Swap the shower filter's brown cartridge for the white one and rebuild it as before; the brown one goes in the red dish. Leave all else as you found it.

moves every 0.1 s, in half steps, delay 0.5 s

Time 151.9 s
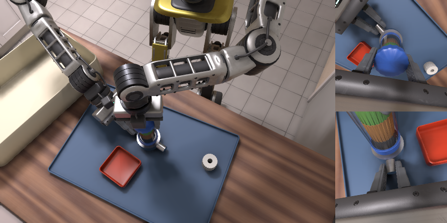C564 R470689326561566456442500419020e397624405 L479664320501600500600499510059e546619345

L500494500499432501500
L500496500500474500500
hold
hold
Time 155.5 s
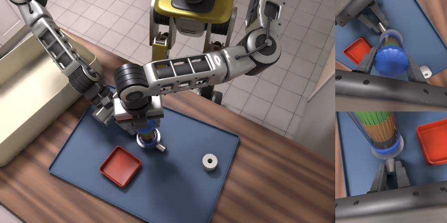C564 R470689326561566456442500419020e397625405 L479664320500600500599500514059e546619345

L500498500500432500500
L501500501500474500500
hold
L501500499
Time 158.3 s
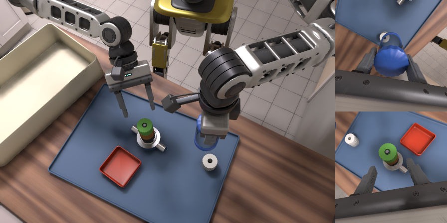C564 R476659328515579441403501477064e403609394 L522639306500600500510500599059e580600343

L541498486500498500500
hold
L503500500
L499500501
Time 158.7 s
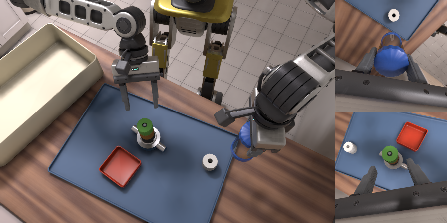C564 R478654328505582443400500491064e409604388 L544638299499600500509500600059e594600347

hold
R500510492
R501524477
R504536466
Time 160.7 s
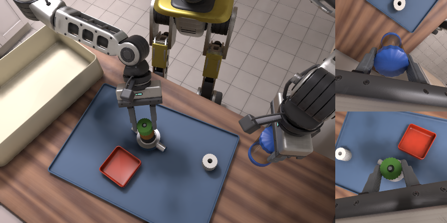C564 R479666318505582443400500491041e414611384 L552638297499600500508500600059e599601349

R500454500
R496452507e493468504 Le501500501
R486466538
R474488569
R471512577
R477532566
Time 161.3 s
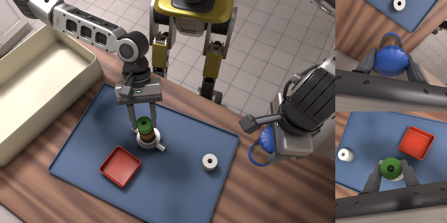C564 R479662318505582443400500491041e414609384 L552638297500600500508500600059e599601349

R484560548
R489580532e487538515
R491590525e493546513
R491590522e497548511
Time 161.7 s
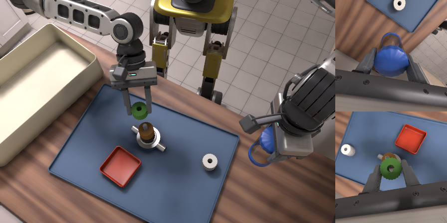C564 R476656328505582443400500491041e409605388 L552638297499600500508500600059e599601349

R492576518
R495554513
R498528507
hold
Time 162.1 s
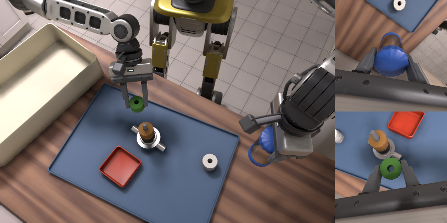C564 R472670337505582443400500491041e403611393 L552638297500600500508500600059e599601349

hold
hold
R500514500
R500528500
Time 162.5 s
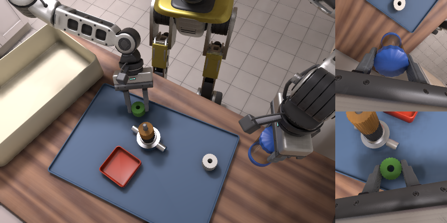C564 R471684341505582443400500491041e403620396 L552638297500600500508500600059e599601349

R500526500
R500512500
hold
R500500500500498500520
hold
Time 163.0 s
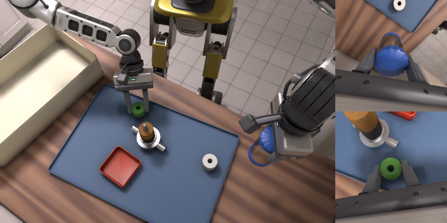C564 R471685341505582443400500491041e403621396 L552638297499600500508500600059e599601349

hold
hold
hold
hold
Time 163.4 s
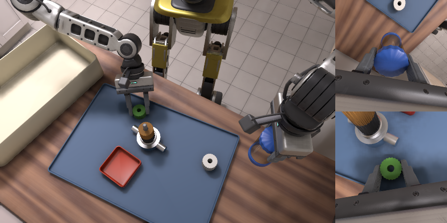C564 R471689341505582443400500491041e403623396 L552638297500600500508500600059e599601349

R501476499
R503452494e500468492
R512434481
R519428465500500500503
R527424456
R527428456
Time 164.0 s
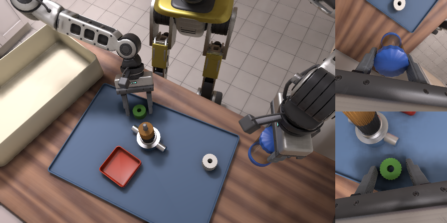C564 R471689341505582443400500490061e403623396 L552638297500600500508500600059e599601349

R521440464
R514458474
R509478486e512480489
Re504490496
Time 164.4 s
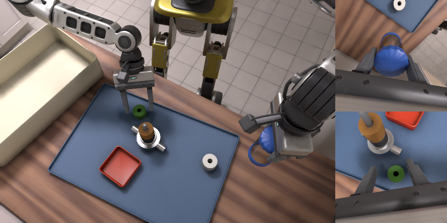C564 R473676337506582443400500490064e404616393 L552638297500600500508500600059e599601349

R500500500
hold
hold
hold
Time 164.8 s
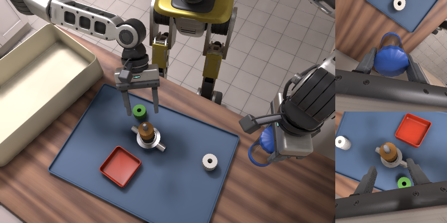C564 R478663329505582443400500490064e409610388 L552638297500600500508500600059e599601349

R502516487
R504532472
R504542463500502500500
R503540462
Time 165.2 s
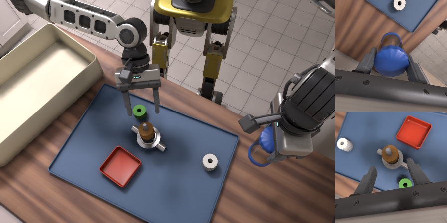C564 R478662328505582443400500490064e409609387 L552638297500600500508500600059e599601349

R502532470
R502522479
R502514487
R502508493
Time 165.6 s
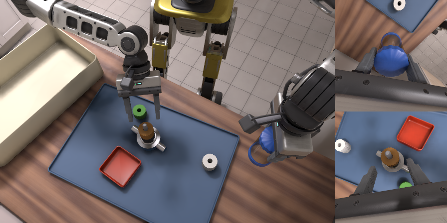C564 R479667324505582443400500490064e411611386 L552638297500600500508500600059e599601349

R500502497
hold
R500500500500500500473
R500500500
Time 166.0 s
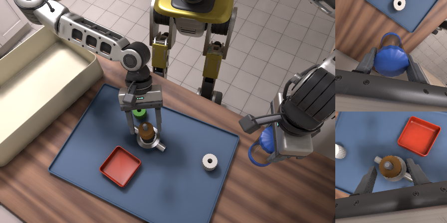C564 R479673319505582443400500491064e414615384 L552638297500600500508500600059e599601349

hold
hold
hold
hold
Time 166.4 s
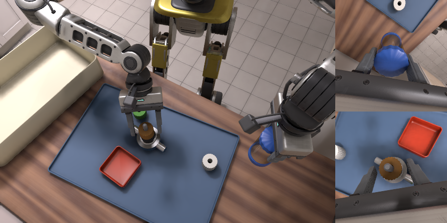C564 R479674318505582443400500491064e415615384 L552638297499600500508500600059e599601349

R500482500
R500464500
R500448500e493464501
R500442500
R500438500
R496442496
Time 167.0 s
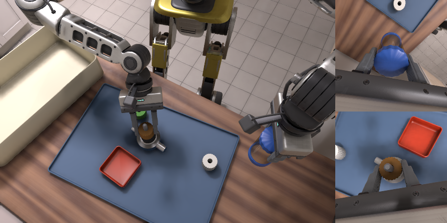C564 R479674318505582443400500491041e415615384 L552638297500600500508500600059e599601349

R474464472500496500500
R452490449500492500500
R445514442500488500500
R451532448500488500500
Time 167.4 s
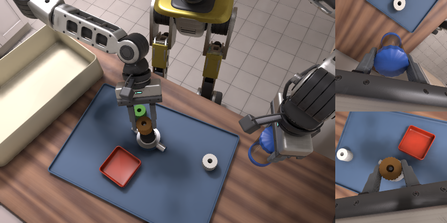C564 R479662318505582443400500491041e414609384 L552638297500600500508500600059e599601349

R459554456500490500500
R466568464500490500500
R470576468500490500500
R471574469497490500500e507534499
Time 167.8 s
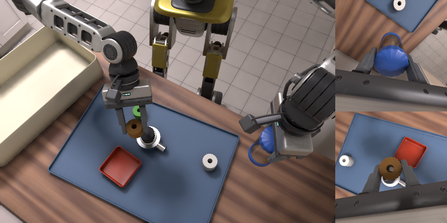C564 R473657311507582443401500487041e412606385 L552638297499600500508500600059e599601349

R475562474497492500500e509526497
R482544481500494500500
R492524491
R497508497
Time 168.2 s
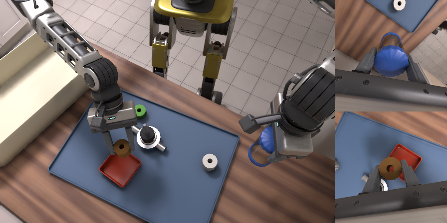C564 R464669302512583445402500479041e411612386 L552638297500600500508500600059e599601349

hold
hold
hold
hold
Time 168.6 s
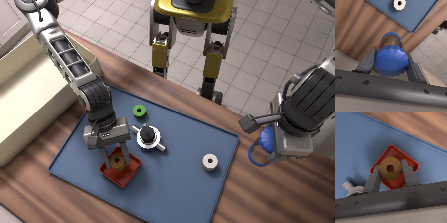C564 R460680297515582445403500474041e413618386 L552638297500600500508500600059e599601349

R500524500
R499546501
R499542501
R500516500
hold
R501502501500500500511
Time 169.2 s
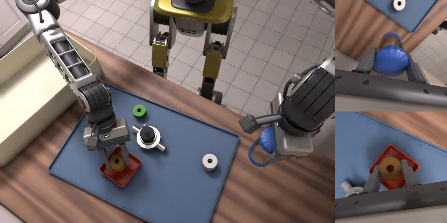C564 R460681297515582445404500474041e413618386 L552638297499600500508500600059e599601349

hold
R500500500
hold
hold
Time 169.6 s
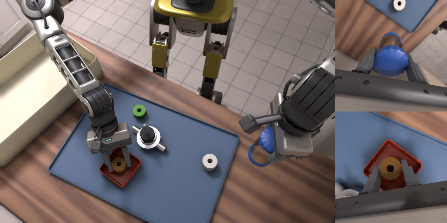C564 R459688297515582445404500474041e414622386 L552638297500600500508500600059e599601349

hold
R500472500
R503444500
R514428500500498500500
R532434502500496500512
R564452503500490500500
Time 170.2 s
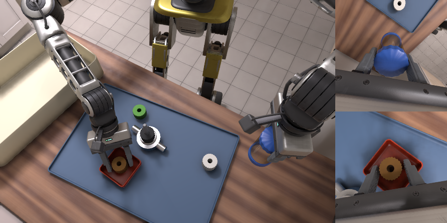C564 R460688297515582445404500474052e414622386 L552638297499600500508500600059e599601349

R589474507500486500500e532486476
R602486506500484500500e543490470
R605490506500484500500e550496469
R605496506500484500500e556500469
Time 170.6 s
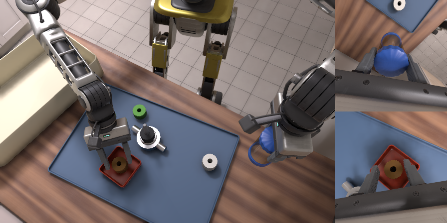C564 R461678297515582445404500473052e413618386 L552638297500600500508500600059e599601349

R603506507500484500500e560506471
R603516507500484500500e562510475
R603524507500484500500
R603528507500482500500
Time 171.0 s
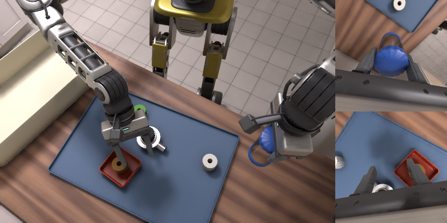C564 R477671298520582447406500465064e419614381 L552638297500600500508500600059e599601349

R597528507499484499500
R580522507499488499500
R556516505500490500500
R530508502
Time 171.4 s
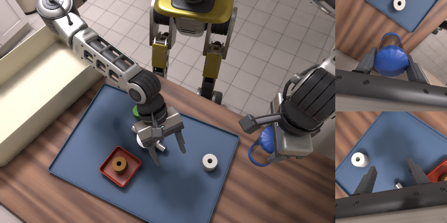C564 R497671299525582449411500455064e432615375 L552638297500600500508500600059e599601349

hold
hold
hold
hold
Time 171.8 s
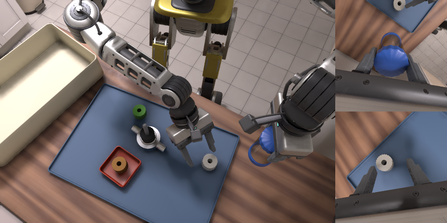C564 R518677301532582452416500445064e446619371 L552638297500600500508500600059e599601349

R503524494
R506544489
R507548490
R504534493
R502522496
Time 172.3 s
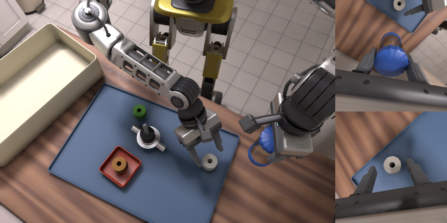C564 R524679301533582453418500442064e450620371 L552638297499600500508500600059e599601349

R502510496
R501504499
hold
R500500500499500499473
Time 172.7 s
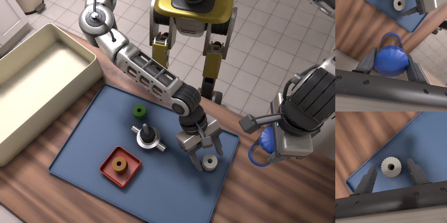C564 R525685300533582454418500442064e453624371 L552638297500600500508500600059e599601349

hold
hold
hold
hold
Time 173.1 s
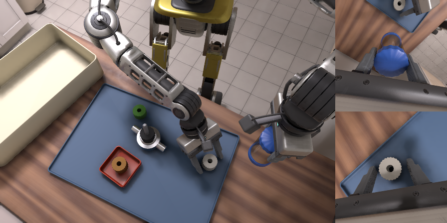C564 R525689299533582453418500442064e455626372 L552638297500600500508500600059e599601349

hold
R496474501
R490450504
R468436513500504500500
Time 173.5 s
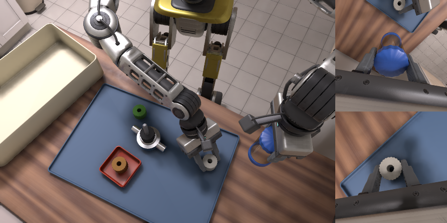C564 R525689299534582453418500442042e455626372 L552638297499600500508500600059e599601349

R446438524501508501500
R431438529500508500500
R428438532500508500500
R427438530500508500500e423456520
R430440530503508500500
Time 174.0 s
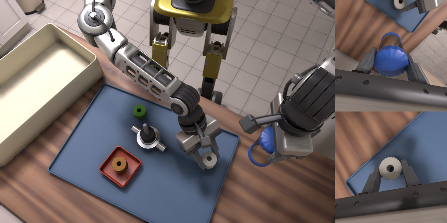C564 R524683299533582453418500442042e452623371 L552638297499600500508500600059e599601349

R428444532503508500500
R425450532500508500500
R418464533500508500500
R418482536500508500500
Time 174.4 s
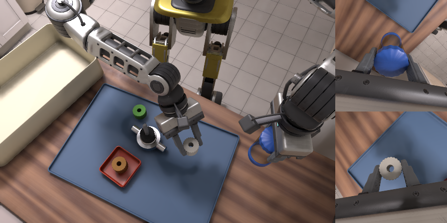C564 R509668306530581450415500448042e436615373 L552638297499600500508500600059e599601349

R431496529500508500500
R450502520
R473504512
hold
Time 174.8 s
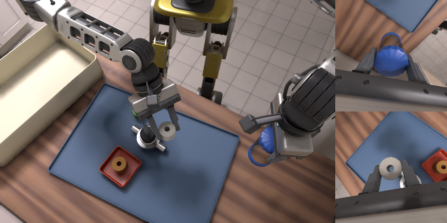C564 R493657312527581449412500453042e420607379 L552638297499600500508500600059e599601349

hold
hold
R500508500500502500500
R500518500
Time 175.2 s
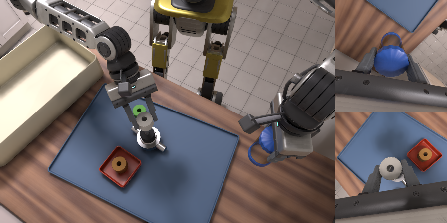C564 R480656318525581448410500457042e408607388 L552638297499600500508500600059e599601349

R501526499e504502496
R500528500e501504499
R500536500
R500550500
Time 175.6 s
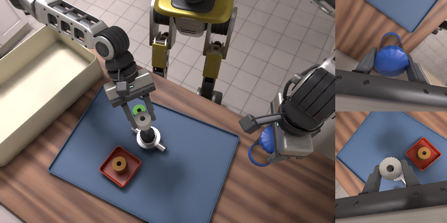C564 R480656318525581448410500457042e408607389 L552638297500600500508500600059e599601349

R500552500
R500550500
R500534500
R500518500
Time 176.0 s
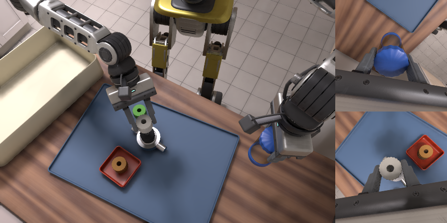C564 R480662318525581447409500457042e408608389 L552638297500600500508500600059e599601349

R500508500
hold
hold
R500502500503500500520
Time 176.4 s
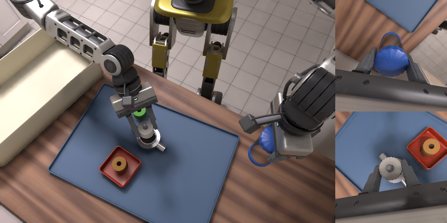C564 R480672318525582448409500458042e409614388 L552638297500600500508500600059e599601349

hold
R500502500500500500500
hold
hold
hold
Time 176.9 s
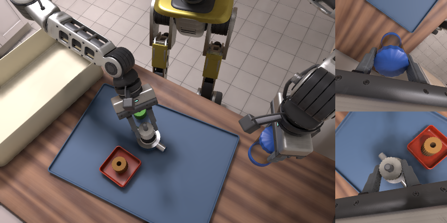C564 R480674318525581447409500458042e409615388 L552638297499600500508500600059e599601349

R494478514
R486464532500502500500
R479480553500514500500
R475514567500526500503
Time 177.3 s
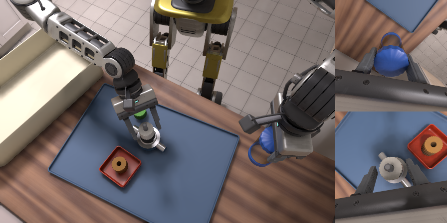C564 R480674318525582448409500458062e409615388 L552638297500600500508500600059e599601349

R474538577500536500500
R474548577500538500500e487532524
R478542564500532500500
R486532546501524501500
